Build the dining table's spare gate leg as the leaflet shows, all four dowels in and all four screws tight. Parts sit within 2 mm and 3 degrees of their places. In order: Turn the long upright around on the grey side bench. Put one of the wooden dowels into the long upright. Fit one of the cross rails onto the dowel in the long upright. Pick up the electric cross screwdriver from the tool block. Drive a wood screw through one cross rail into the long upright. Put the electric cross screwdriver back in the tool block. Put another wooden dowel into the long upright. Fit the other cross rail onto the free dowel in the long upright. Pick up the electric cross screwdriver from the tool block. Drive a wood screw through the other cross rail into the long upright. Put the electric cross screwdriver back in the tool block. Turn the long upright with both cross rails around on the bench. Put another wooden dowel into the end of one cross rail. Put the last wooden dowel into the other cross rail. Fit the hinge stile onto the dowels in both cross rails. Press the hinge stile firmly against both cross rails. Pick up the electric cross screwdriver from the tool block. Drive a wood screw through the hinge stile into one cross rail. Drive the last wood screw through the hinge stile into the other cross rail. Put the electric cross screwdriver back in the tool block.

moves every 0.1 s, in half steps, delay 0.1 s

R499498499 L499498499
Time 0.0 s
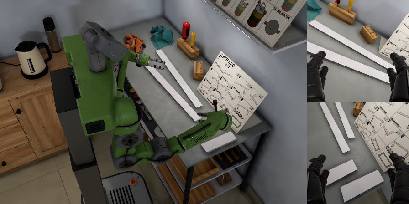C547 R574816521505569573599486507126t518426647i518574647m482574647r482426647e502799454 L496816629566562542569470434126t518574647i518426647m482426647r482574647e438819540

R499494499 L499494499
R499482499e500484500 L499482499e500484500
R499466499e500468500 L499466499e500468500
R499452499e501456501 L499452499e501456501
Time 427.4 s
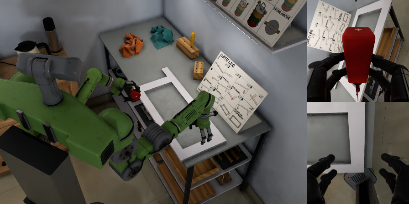C547 R555830502500600500545500411095t518445647i518555646m482555647r482445647e498769449 L473815555579561501446569451034t518525645i518474644m482475644r482525645e388786486

L542526434522536512500
L542524431524536511500
L539524428524538511500
L537522425524538511500
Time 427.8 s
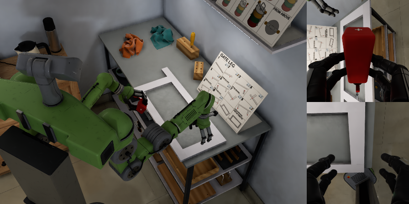C547 R555830502500600500545500411095t518445647i518555646m482555647r482445647e498769449 L482822541572569492431569480034t518525645i518474644m482475644r482525645e392788484

L535520421524538508500
L534522419522538506500
L532520420524540508500
R497498500 L530518420524540508500
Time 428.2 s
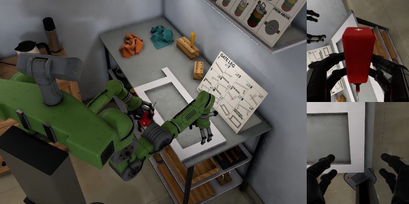C547 R555830502500600500545500411095t518445647i518555646m482555647r482445647e498769449 L490827524564576485425565512034t518525645i518474644m482475644r482525645e395789481

L517520416522538506500
L502522411522538506500
L479520407522540506500
L461520402521540505500
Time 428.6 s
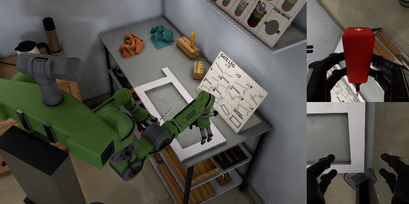C547 R556830502500600500545500411095t518445647i518555646m482555647r482445647e498769449 L493832506555582482430556544034t518525645i518474644m482475644r482525645e393791475

L450522399521540505500
L446520398523540504500
L445520400521540505500
L447520405518536505500
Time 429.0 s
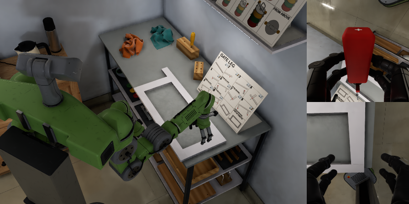C547 R555830502500600500545500411095t518445647i518555646m482555647r482445647e499769450 L483837485546587482445544571034t518525645i518474644m482475644r482525645e382793466

L456516421515530505500
L467512438511524503500
L480506464507514502500
hold
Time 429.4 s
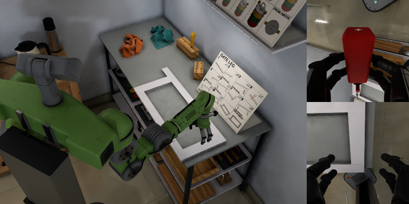C547 R555830502500600500545500411095t518445647i518555646m482555647r482445647e499769450 L476840471540590483458535584034t518525645i518474644m482475644r482525645e376793464

hold
hold
hold
hold
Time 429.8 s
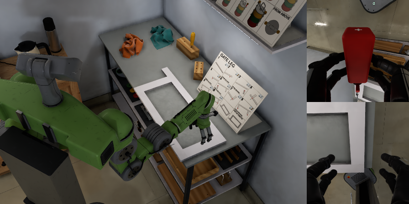C547 R555830502500600500545500411095t518445647i518555646m482555647r482445647e499769450 L475841470540590483460534585034t518525645i518474644m482475644r482525645e375793464

R496496498 L496498501
R494498500
L496498498
R497498500
hold
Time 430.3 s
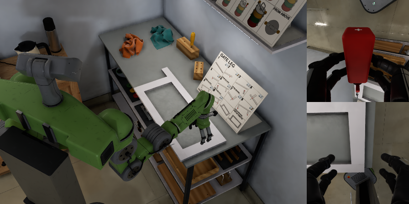C547 R555830502500600500545500411095t518445647i518555646m482555647r482445647e498769450 L474841470540590483460534585034t518525645i518474644m482475644r482525645e375793464

R499500499t500504500i500497500m500497500r500503500 L497500500
R497512497t500507500i500495500m500495500r500505500 L496510498
R496526498t500506500i500495500r500505500 L493522498
R496544498t500502500i500495500m500495500r500505500 L492536497
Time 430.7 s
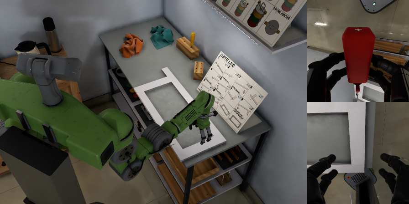C547 R555831502500600500545500411089t518449647i518553646m482553647r482447647e498769450 L474842470540590483460534585034t518525645i518474644m482475644r482525645e374794464

R496554498 L492546497
R496560498 L490552498500502500500
R496560498501502499500t500498500i500498500m500498500r500502500 L490554498
R496558498t500510500i500481499m500481499r500519499 L493550498
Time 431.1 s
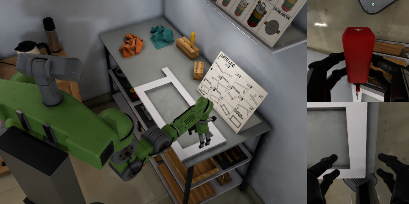C547 R555844502499600500545500410082t518451647i518549646m482549647r482451647e498775450 L473853469539590482461534586034t518525645i518474644m482475644r482525645e373797463

R496554498t500500499i500499500m500499500r500501500 L494546497t501457475i499558452m499558451r499442454
R496548498t500500499i500503500m500503500r500497500 L497538500
R496544498 L501530501
R497542500 L503520503
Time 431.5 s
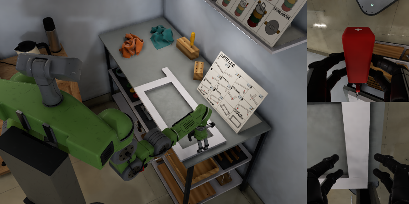C547 R554854502500600500544500410075t518453646i518543647m482543647r482457647e499778450 L473862469539590482461534586034t519524645i518474644m482475644r482525645e373799463

R497538500r500498500 L503512503
R497530500 L501506501
R497522497
R499510499
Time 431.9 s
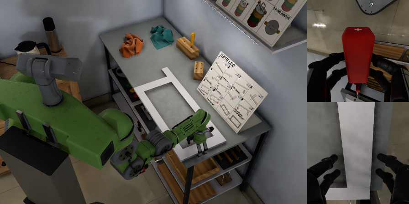C547 R554863502500600500544500410080t518452646i518547646m482547647r482452647e500781451 L474866470539590482461534586034t519524645i518474644m482475644r482525645e374800464

hold
hold
hold
L503496494
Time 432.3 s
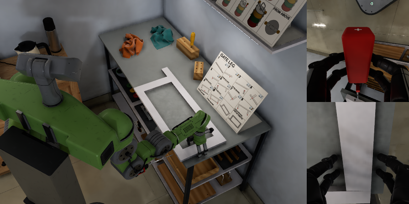C547 R554864502500600500544500410080t518452646i518547646m482547647r482452647e500782451 L474866470540590482461534586034t519524645i518474644m482475644r482525645e374800464

L507496490499500499500
L510496488
L510496490
L509496495
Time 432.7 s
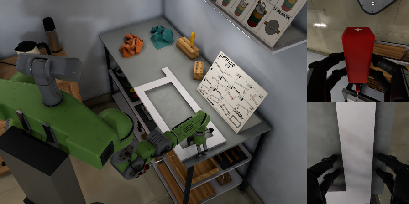C547 R554864502500600500544500410080t518452646i518547646m482547647r482452647e500782451 L476866468540590482461535585034t519524645i518474644m482475644r482525645e376800464

L506498500
L506498503
L507496504
L510496505
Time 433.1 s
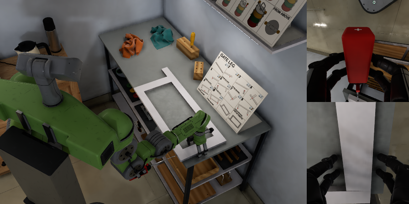C547 R554864502500600500544500410080t518452646i518547646m482547647r482452647e500782451 L478866468540590482461535585034t519524645i518474644m482475644r482525645e378800464

L510498505
L507498504
L503496503
L501496501
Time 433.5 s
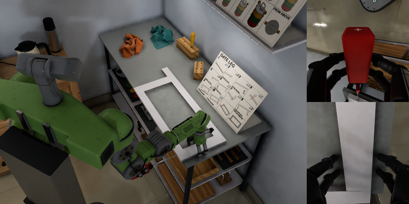C547 R554864502500600500544500410080t518452646i518547646m482547647r482452647e500782451 L480866469540590482461535585034t519524645i518474644m482475644r482525645e379800465

hold
hold
hold
L500496500
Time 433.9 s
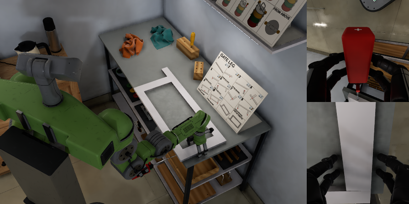C547 R554864502500600500544500410080t518452646i518547646m482547647r482452647e500782451 L480866469540590482461535585034t519524645i518474644m482475644r482525645e380800465

L504496502500500503500
L508494503
L511494506498498504500
L511494506
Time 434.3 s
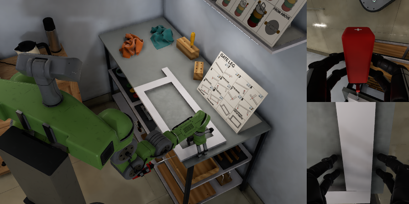C547 R554864502500600500544500410080t518452646i518547646m482547647r482452647e500782451 L482865470539590482460534585034t519524645i518474644m482475644r482525645e383800465

L514494506500500503500
L514496506
L515496508499500501500
L515496508
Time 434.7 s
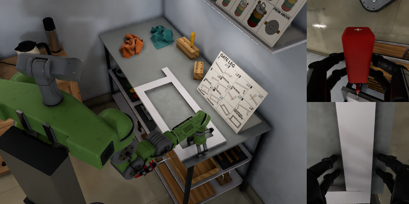C547 R554864502500600500544500410080t518452646i518547646m482547647r482452647e499782451 L485865471537591481459534585034t519524645i518474644m482475644r482525645e388800467

Rt500504500i500497500m500497500r500503500 L512496508
R496500498t500509500i500491500m500492500r500508500 L511496506
R494502497t500512500i500488500m500488500r500512500 L507498504
R496502498t500512500i500488500m500488500r500512500 L504496502
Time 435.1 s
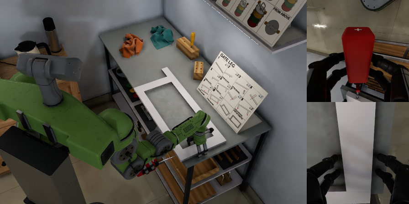C547 R554864502500600500544500410073t518456646i518545646m482545647r482455647e499782451 L488865473536591481459534585034t519524645i518474644m482475644r482525645e390799467

Rt500505499m500492499r500508499
Rt500522495i500468491m500468491r500532491
Rt500541483i500444471m500444472r500555472 L497498500501500499500
Rt500551473i500435454m500435455r500565455
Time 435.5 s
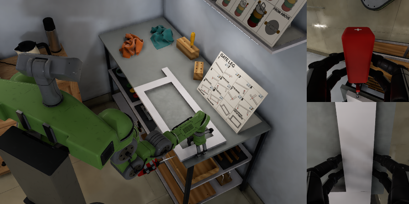C547 R554865502500600500544500410054t518465646i518535646m482535646r482465646e499782451 L489865473536591481459534585034t519524645i518474644m482475644r482525645e391799467

hold
Rr500564456
Ri500436455m500436456
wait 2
R494500497 L501494501
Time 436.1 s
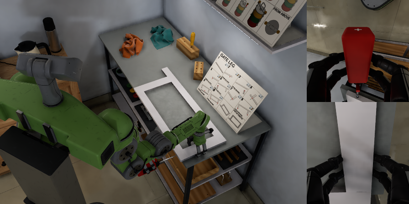C547 R554865502500600500544500410053t518466645i518534646m482534646r482466646e499782451 L489865473536591481459534585034t519524645i518474644m482475644r482525645e391799467

R490502495 L504492502
R489504494 L506490503
R488506492 L507490504
R485508492e492514494 L511488506e507496502
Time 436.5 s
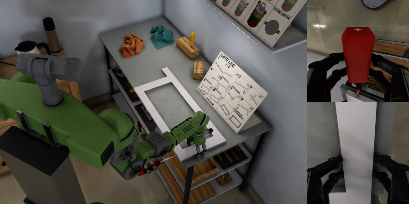C547 R554865502501600500544500410053t519466645i518534646m482534645r482466645e499782450 L489865474536591481459534585034t519524645i518474644m482475644r482525645e392799468

R483510491 L514486506
R479512489 L518484508
R478514488 L522482509t499455471i500559455m500558455
L524482511
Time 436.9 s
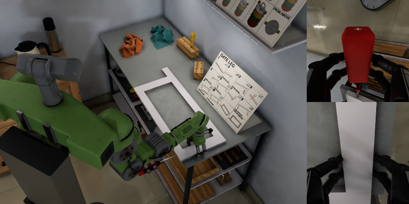C547 R554865502502600501544500410053t519466645i518534646m482534645r482466645e498784450 L490865474534592480459534585034t519524645i518474644m482475644r482525645e393799468

hold
L524484511
hold
hold
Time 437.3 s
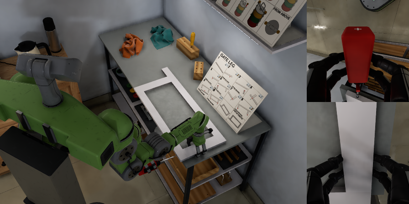C547 R554865502502600501544500410053t519466645i518534646m482534645r482466645e498784450 L490865474534592480459534585034t519524644i518474644m482475644r482525645e394799468

L524482511
hold
L525484509
L525484509
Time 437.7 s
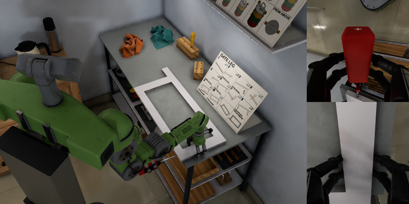C547 R554865502502600501544500410053t519466645i518534646m482534645r482466645e498784450 L490865474534592480459534585034t519524644i518474644m482475644r482525645e394799468

hold
L524482511
L524482511
L524482511
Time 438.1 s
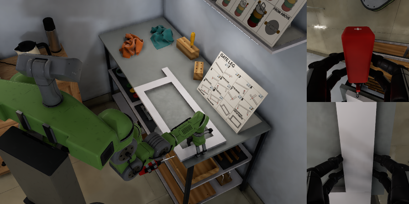C547 R554865502501600501544500410053t519466645i518534646m482534645r482466645e498784450 L491865474534592480459534585034t519524644i518474644m482475644r482525645e394799469

hold
L524484511
L524484511
hold
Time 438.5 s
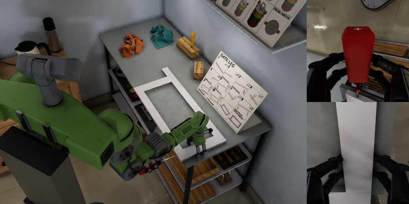C547 R554865502501600501544500410053t519466645i518534646m482534645r482466645e498784450 L491865475534592480459534584034t519524644i518474644m482475644r482525645e395798469

L524482511
L524484511
L524484511
L524484511
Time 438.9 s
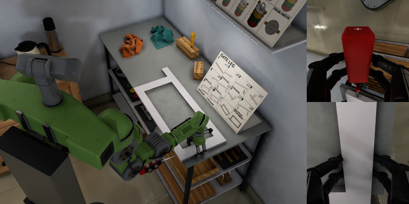C547 R554865502501600501544500410053t519466645i518534646m482534645r482466645e498784450 L491865475534592480459534584034t519524644i518474644m482475644r482525645e395798469

L527482511
hold
hold
R475514488
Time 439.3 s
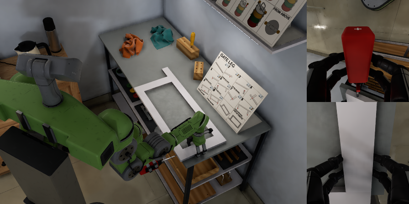C547 R554865502502600501544500410053t519466645i518534646m482534645r482466645e498784450 L492865475534592480459534584034t519524644i518474644m482475644r482525645e396798469

hold
hold
R476514486 L522484509
R478514488 L522486509
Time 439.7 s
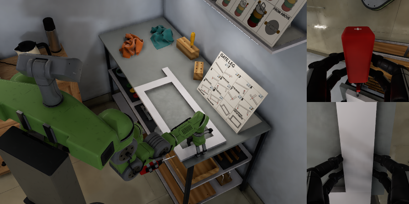C547 R554865502502600501544500410053t519466645i518534646m482534645r482466645e498784450 L492865475535592480459534584034t519524644i518474644m482475644r482526645e396798469

L524486511
L524486511
hold
L524484511
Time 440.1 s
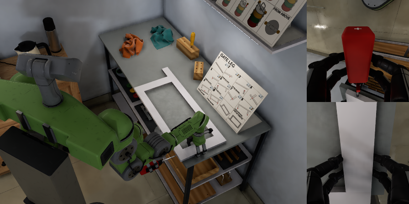C547 R554865502501600501544500410053t519466645i518534646m482534645r482466645e498784450 L492865475535592480459534584034t519524644i518474644m482475644r482525645e396798469

R479514489
hold
hold
L522484509
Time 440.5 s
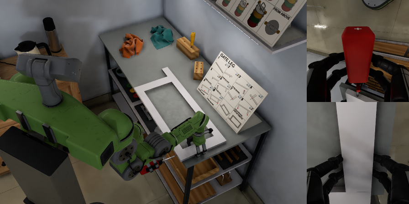C547 R554865502501600501544500410052t519466645i518534646m482534645r482466645e498784450 L493865475535591480459535584034t519524644i518474644m482475644r482526645e396798469

L522486509
hold
L522484509
hold
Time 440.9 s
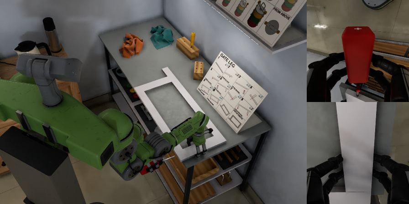C547 R554865502501600501544500410052t519466645i518534646m482534645r482466645e498784450 L493865475535591480459535584034t519524644i518474644m482475644r482526645e397798469

L522484509
hold
hold
L521484511
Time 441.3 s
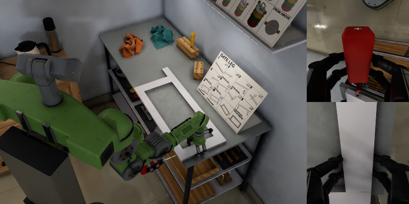C547 R554865502501600501544500410052t519466645i518534646m482534645r482466645e498784450 L493865476535591480459535584034t519524644i518474644m482475644r482526645e397798469

hold
hold
L522484509
hold
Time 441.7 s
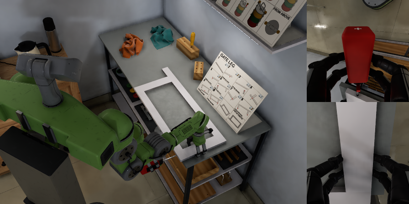C547 R554865502501600501544500410052t519466645i518534646m482534645r482466645e498784450 L494865476535591479459535584034t519524644i518474644m482475644r482526645e397798469

L522484509
hold
hold
hold
